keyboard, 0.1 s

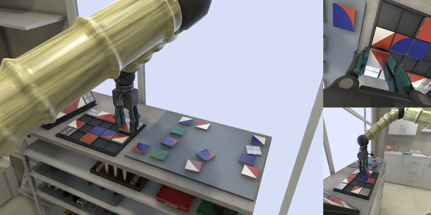R -126 582 890, 0 100 0, -90 0 44, 47. Camera 630, 0 50 87, 100 -1 0

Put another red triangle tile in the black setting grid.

> f4 x6
